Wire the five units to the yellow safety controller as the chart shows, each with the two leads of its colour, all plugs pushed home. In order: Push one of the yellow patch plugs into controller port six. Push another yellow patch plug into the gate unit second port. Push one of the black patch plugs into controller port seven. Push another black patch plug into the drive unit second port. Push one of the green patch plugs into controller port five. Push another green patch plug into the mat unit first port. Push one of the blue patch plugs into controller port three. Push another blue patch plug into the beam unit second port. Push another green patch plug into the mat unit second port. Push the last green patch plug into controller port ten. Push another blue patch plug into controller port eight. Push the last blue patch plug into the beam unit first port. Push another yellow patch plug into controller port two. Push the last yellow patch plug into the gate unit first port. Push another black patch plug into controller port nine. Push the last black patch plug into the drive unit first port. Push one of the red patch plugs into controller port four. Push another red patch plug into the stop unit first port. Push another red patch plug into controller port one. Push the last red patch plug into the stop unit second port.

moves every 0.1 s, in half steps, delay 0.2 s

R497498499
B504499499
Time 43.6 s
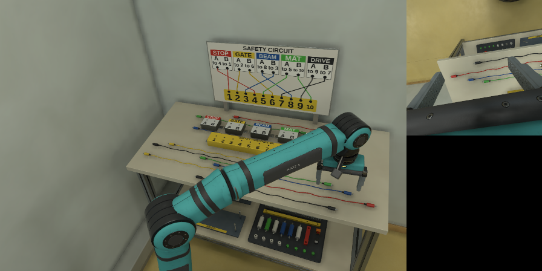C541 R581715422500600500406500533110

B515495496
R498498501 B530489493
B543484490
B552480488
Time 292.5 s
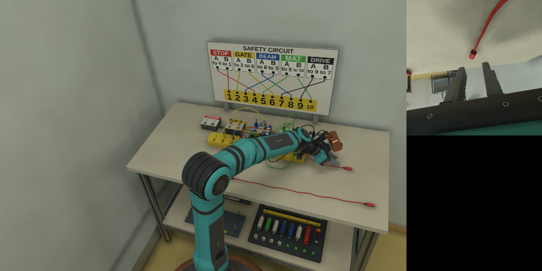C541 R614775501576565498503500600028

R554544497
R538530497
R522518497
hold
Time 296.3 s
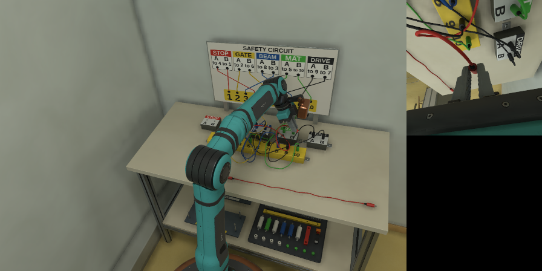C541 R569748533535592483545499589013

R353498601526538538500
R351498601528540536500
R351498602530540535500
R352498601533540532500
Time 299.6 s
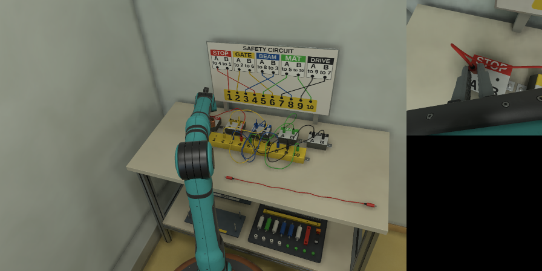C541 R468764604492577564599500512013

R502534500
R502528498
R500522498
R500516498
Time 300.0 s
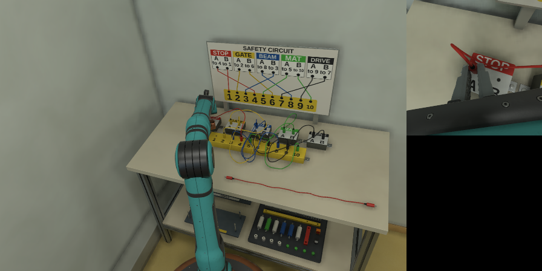C541 R468769604492577564599500512013

R500512498
hold
hold
hold
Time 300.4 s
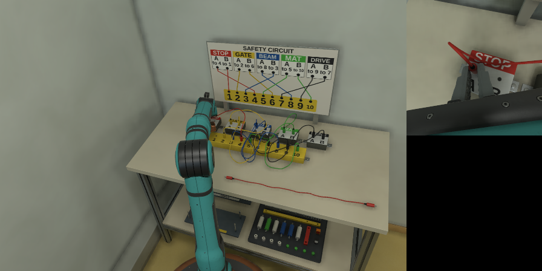C541 R468772604492577564599500512013

hold
R500510498
R500518498
R500522498
R500524498
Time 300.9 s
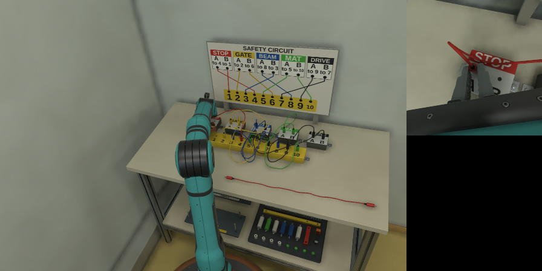C541 R468773604492576564599500512013

hold
hold
hold
R500504500
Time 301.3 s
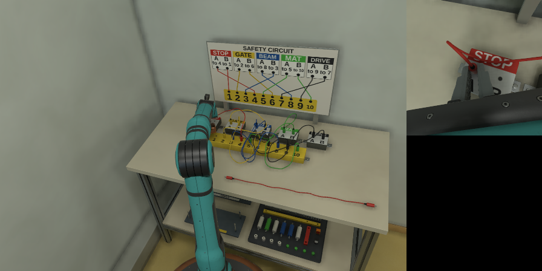C541 R468774604492576565599500512013

R500496500496500500510
R500494500496500500507
hold
R500492496
hold
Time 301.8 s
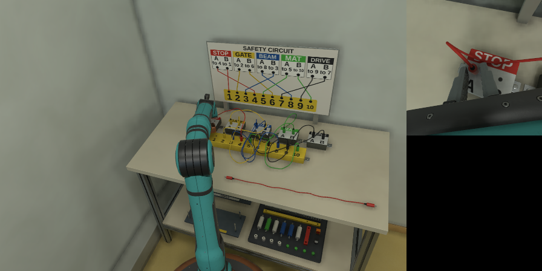C541 R468774604492577564599500512019

R503494494
R503488490
R505474478
R504458466
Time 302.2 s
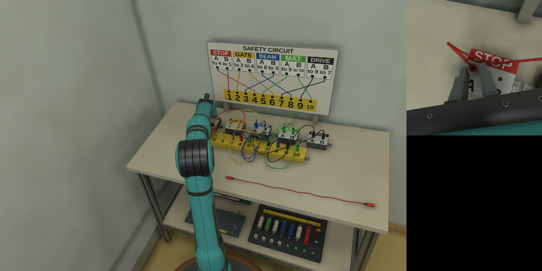C541 R468774604492577564599500512020

R505442456
R506428452
R505418458
R506410466
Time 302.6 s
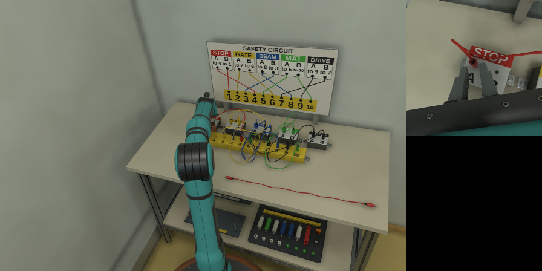C541 R468768599492577564599500512020

R509410473498500500500
R519414472496496500500
R544432455488492499500
R571452432480486498500
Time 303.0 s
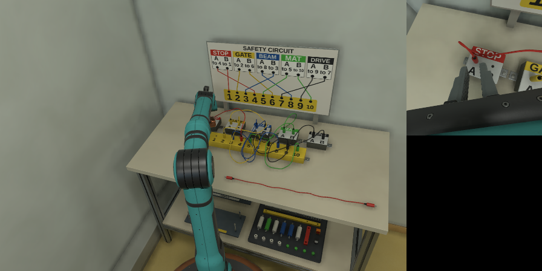C541 R469755594492577563599500512020

R597470408474482496500
R616484390469478493500
R627494381465476492500
R631496374463474490500
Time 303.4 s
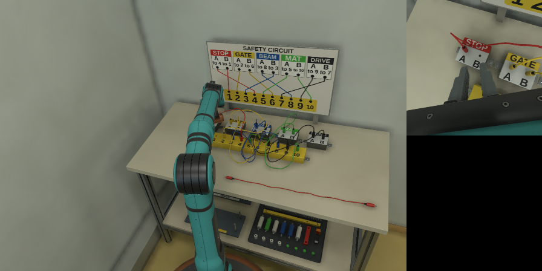C541 R480748584489583555598500519020

R634498372462474489500
R634498372462474487500
R636498371461474485500
R633498372461474484500
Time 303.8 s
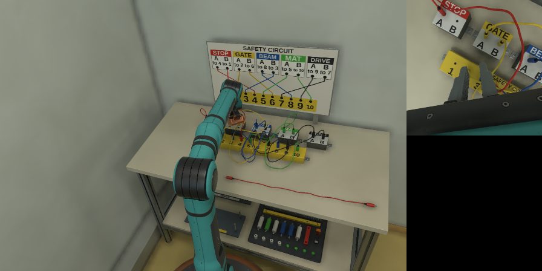C541 R500747566487592537595500532020

R636498371462474483500
R634500371464474482500
R634500371466474479500
R634500372467472478500
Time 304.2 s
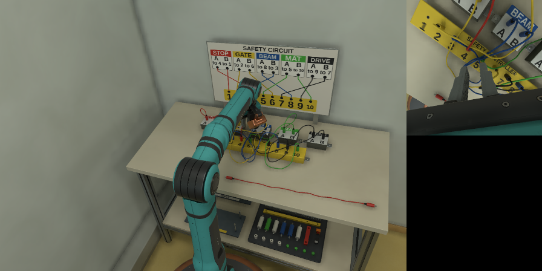C541 R520747547491598517589500545020

R634500372466472476500
R634500372465474476500
R636500372466474475500
R634498372467474474500
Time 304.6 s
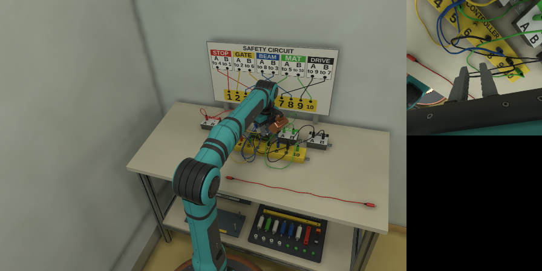C541 R538747530499600502583500556020

R634498371468474472500
R634498372469474471500
R635498372470474470500
R635498372471474469500
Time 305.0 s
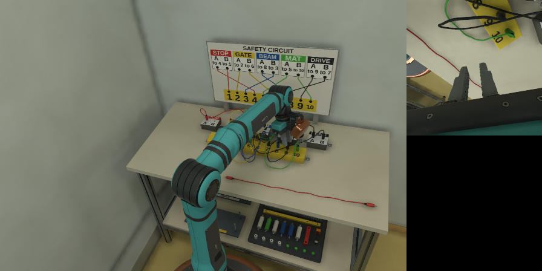C541 R561748508514598485573500568020

R634498371474472467500
R633498373475472466500
R632500371476472465500
R632504373476474466500
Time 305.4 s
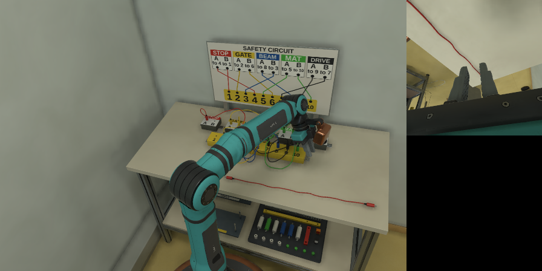C541 R579748491529592475564500577020

R633518373477474465500
R630534377478474464500
R616558388481474462500
R599578404482474464500
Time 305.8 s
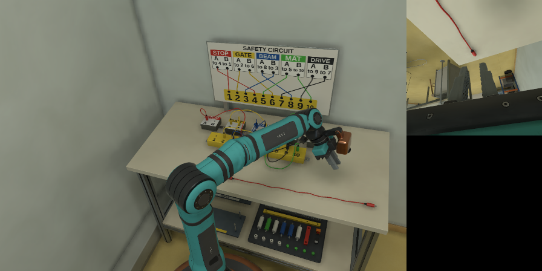C541 R603749470550581470551500586020

R570594431487478471500
R541600457491482478500
R520594480495488485500
R508582492
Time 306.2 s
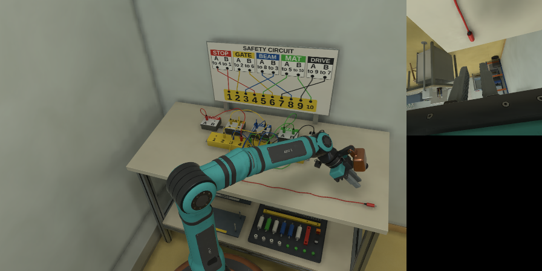C541 R618761455567569470540500591020

R501560497
R497538499
R497516499
hold
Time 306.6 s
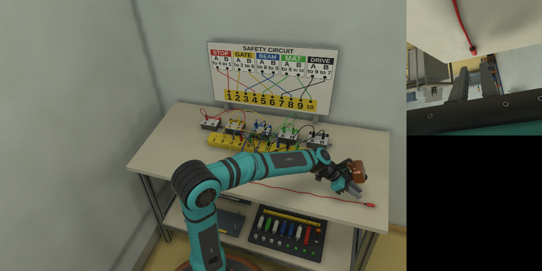C541 R620773454571565472537500593020

hold
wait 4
R494498500
hold
hold
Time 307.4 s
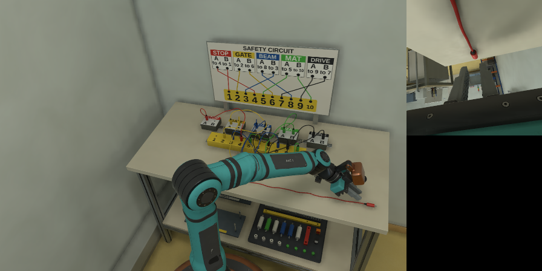C541 R620775454571565472537500593020

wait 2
R500498500
R504502499
R513510495
R524520490
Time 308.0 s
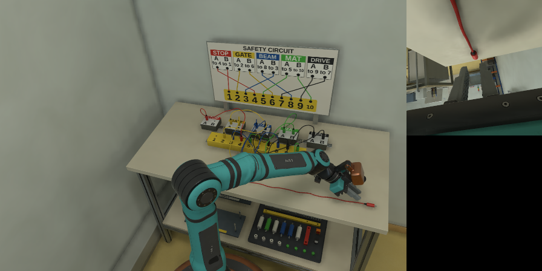C541 R619775454571565472537500593020

R537532485
R547540482
R547542482
R542538481
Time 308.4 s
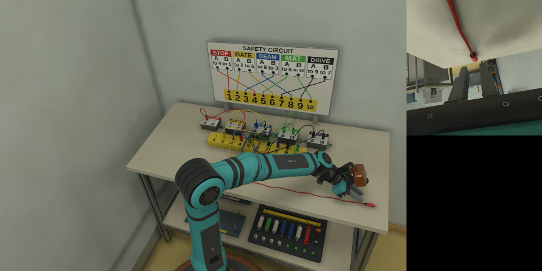C541 R622778453571565472537500593020

R529526486
R518514491
R509506494
hold
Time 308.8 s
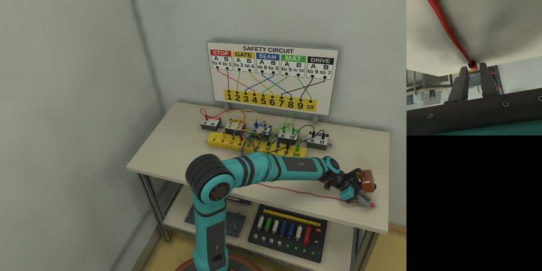C541 R629784450571565472537500593020

hold
hold
hold
R497496499500500500480
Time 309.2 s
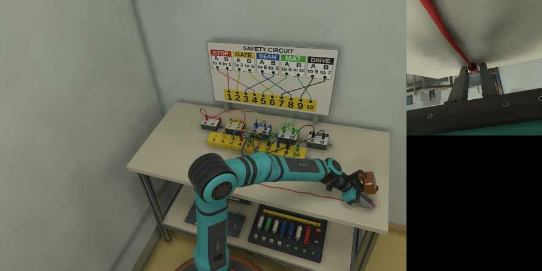C541 R631785450571565472537500593020

hold
hold
hold
R496496500
R494492500
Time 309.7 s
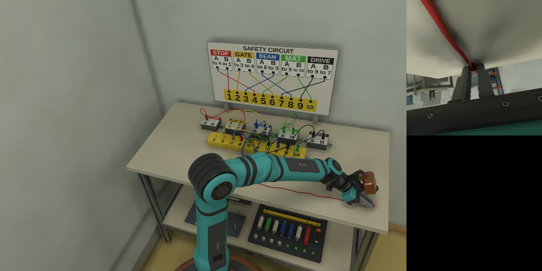C541 R631785450571565472537500593012

R484484504
R473470508
R460452514
R453436516
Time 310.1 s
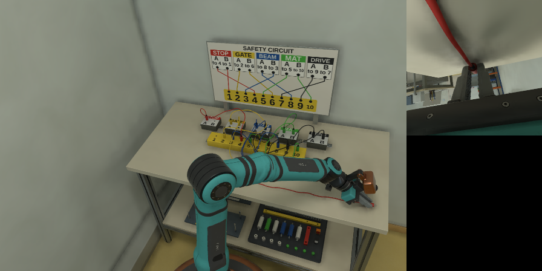C541 R630784450571565472537500593013

R455414516
R464390512
R476364510
R486342503500498500500
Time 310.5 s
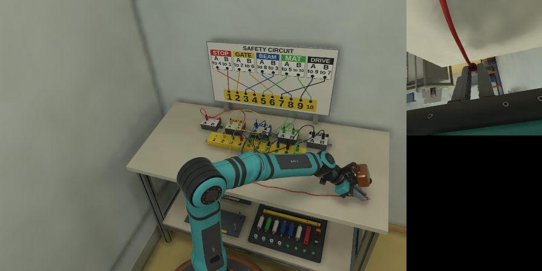C541 R623775453571564472537500593013

R484330508501492502500
R473326519500484506500
R449342539503468514500
R420370561504448522500
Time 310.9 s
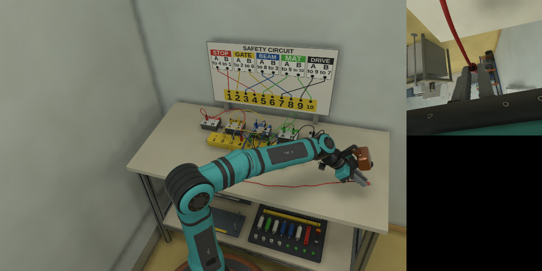C541 R621755454571565473536500593013

R396406581505430530500
R378442596505418536500
R368470605500410538500
R364488608496408540500
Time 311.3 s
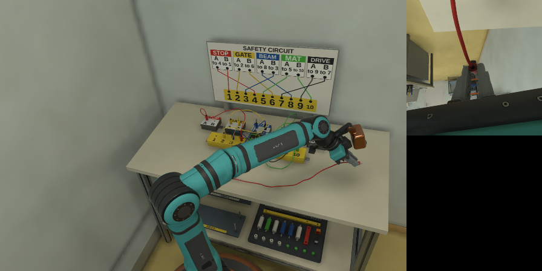C541 R612733461569572489515501599012

R363494610491406539500
R364498609488406540500
R362500610483406539500
R361500609478406536500
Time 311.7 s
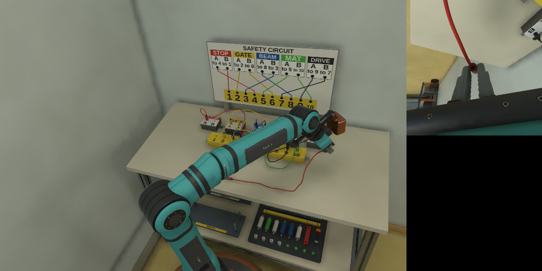C541 R589730479548586518463502593012

R360500610472406532500
R362500609468408528500
R363500608465408524500
R363500608464408521500
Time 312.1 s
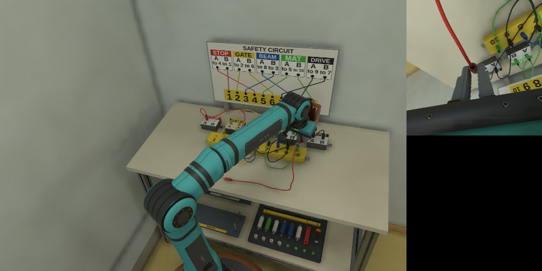C541 R568730496522595523423502563012

R363502607461408517500
R362502607459408512500
R362502606458408505500
R361500607458408500500
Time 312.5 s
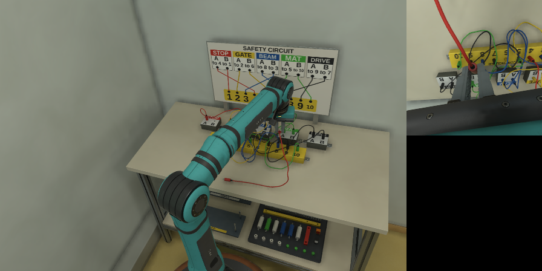C541 R548730513503599510402501519012

R363500609458408494500
R362500608459410489500
R362502608461410484500
R362502608463410479500
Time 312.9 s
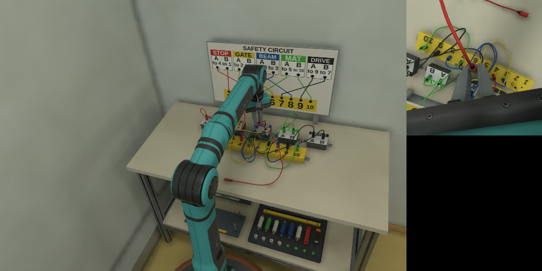C541 R527730530504599489405501470012

R362508608467408473500
R363518609472408471500
R364538606476408467500
R368560604480410465500
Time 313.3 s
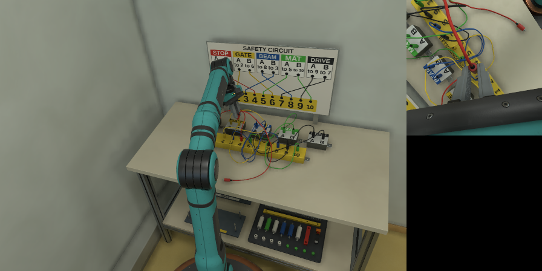C541 R506730546524594477430501429012

R380582595485412464500
R398596578489416465500
R427604557493426470500
R455606534496444476500
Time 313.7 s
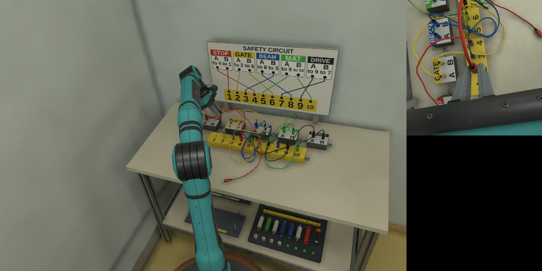C541 R488738561548586483465500406012

R478602515500462484500
R492592504
R498572500
R500548498
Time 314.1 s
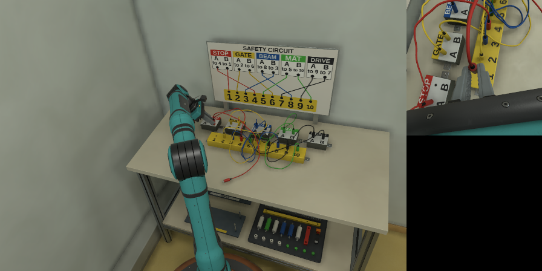C541 R479756568564577500500499400012

R502526498
hold
hold
hold
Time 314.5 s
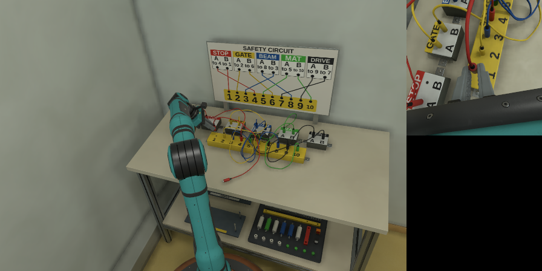C541 R478764569565576502503500400012

hold
hold
hold
R504496496
hold
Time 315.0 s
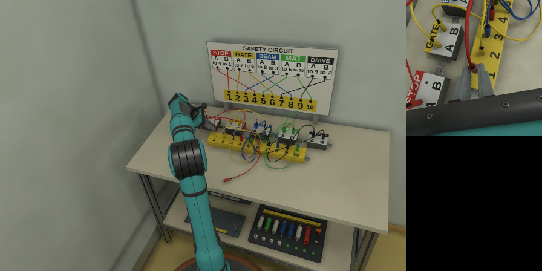C541 R479764569564576502503500400012

hold
R502498496
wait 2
R502514498
R502528498
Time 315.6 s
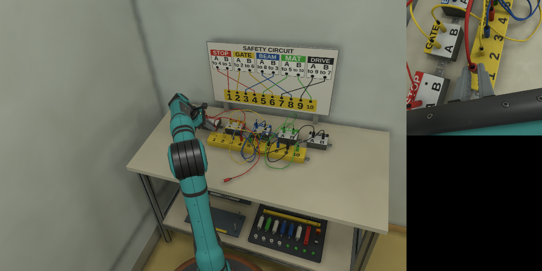C541 R479764568564576502503500400012

R502538498
R502536496
R502530496
R502524496
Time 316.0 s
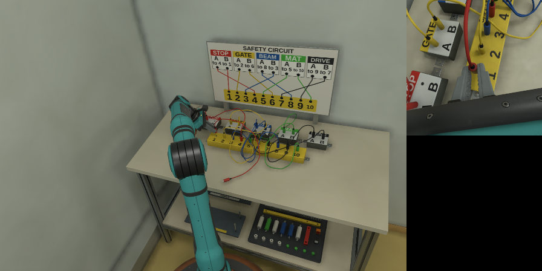C541 R479768568564576502503500400012

R502524498
R500526498
R502526498
R502526498
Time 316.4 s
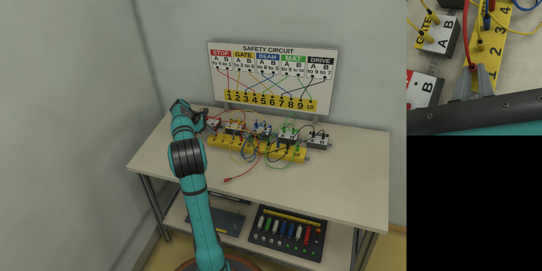C541 R479773568565576502503500400012

hold
hold
hold
R502506498
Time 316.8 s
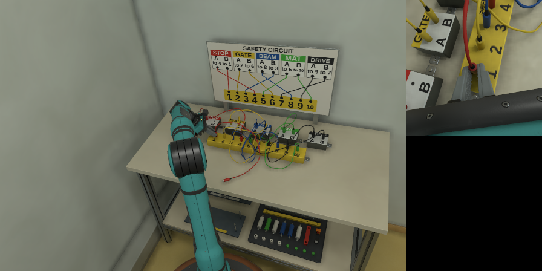C541 R479774568566576502503500400012

R502498498500500504510
R502496498500500504508
hold
hold
R500492496
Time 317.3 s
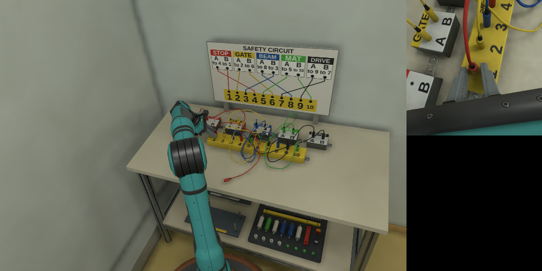C541 R479775569565576502503500400021

R498492498
R494488498
R482476498
R470460495
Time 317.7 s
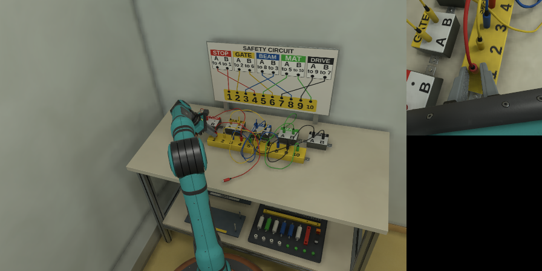C541 R479774568564577502503500400020

R460442495
R456428495
R460418497
R470412495
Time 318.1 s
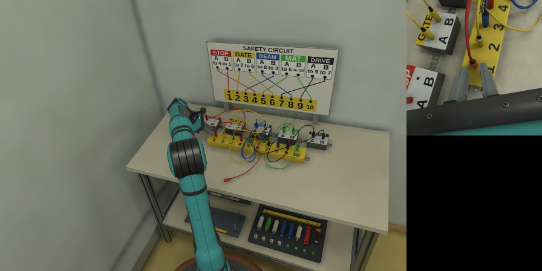C541 R476770568564577502503500400020

R486410490500500504500
R503416478500502512500
R522432449499506528500
R540450417501512546500
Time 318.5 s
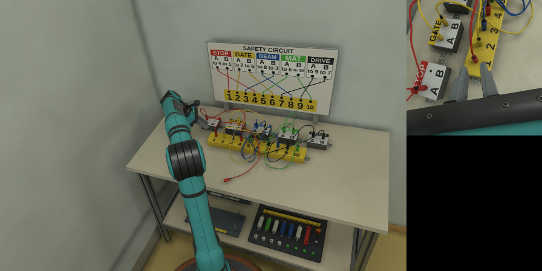C541 R470757568564577502503500400020

R558470383501516566500
R567482360504520580500
R569490353506520586500
R568494355508520586500
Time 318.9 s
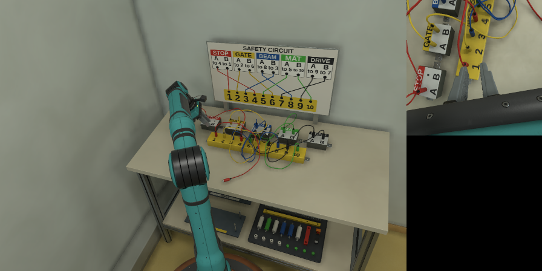C541 R475749558548588499498500400020

R564496363510518580500
R560498372511518575500
R558500378512516569500
R554508383512516567500
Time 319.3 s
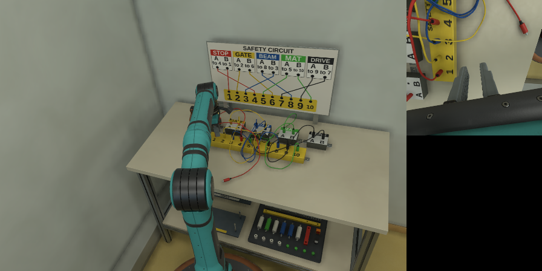C541 R484748538510599499489500401020

R552520388513516565500
R551530391514516563500
R550546398516516564500
R547562403517516566500
